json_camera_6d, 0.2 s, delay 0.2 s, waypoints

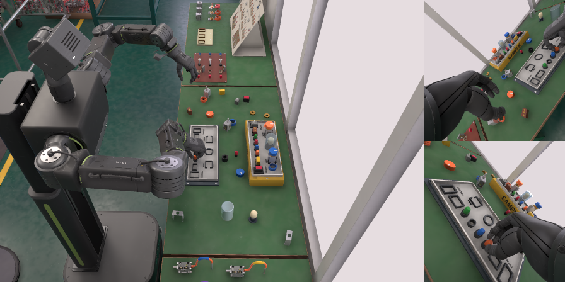R -63 56 1380, -1 67 74, 95 -23 23, 9, tips 13 26 104, 20 48 105, 5 47 105, -9 36 47, -18 35 42. L -103 -255 1458, -1 68 74, -96 -20 17, 28, tips 13 -19 105, 20 -60 105, 5 -60 105, -8 -34 55, -18 -32 50. Base. Camera 1090, 1 -68 -74
{"right": {"position": [-0.063, 0.056, 1.380], "rotation": [-0.325, -0.702, 0.633, 0.945, -0.232, 0.229], "gripper": 0.009, "thumb": [0.013, 0.026, 0.104], "index": [0.020, 0.048, 0.105], "middle": [0.005, 0.047, 0.105], "ring": [-0.009, 0.036, 0.047], "little": [-0.018, 0.035, 0.042]}, "left": {"position": [-0.103, -0.255, 1.458], "rotation": [-0.267, 0.707, -0.655, -0.964, -0.203, 0.173], "gripper": 0.028, "thumb": [0.013, -0.019, 0.105], "index": [0.020, -0.060, 0.105], "middle": [0.005, -0.060, 0.105], "ring": [-0.008, -0.034, 0.055], "little": [-0.018, -0.032, 0.050]}, "base": [0.000, 0.000, 0.000]}

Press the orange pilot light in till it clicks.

{"right": {"position": [-0.051, 0.041, 1.371], "rotation": [-0.328, -0.697, 0.637, 0.945, -0.239, 0.225], "gripper": 0.028, "thumb": [0.013, 0.019, 0.104], "index": [0.020, 0.059, 0.106], "middle": [0.005, 0.058, 0.105], "ring": [-0.009, 0.034, 0.053], "little": [-0.018, 0.033, 0.048]}, "left": {"position": [-0.104, -0.255, 1.457], "rotation": [-0.267, 0.707, -0.655, -0.964, -0.203, 0.174], "gripper": 0.028, "thumb": [0.013, -0.019, 0.105], "index": [0.020, -0.060, 0.106], "middle": [0.005, -0.060, 0.106], "ring": [-0.008, -0.034, 0.055], "little": [-0.017, -0.032, 0.049]}, "base": [0.001, 0.000, 0.000]}
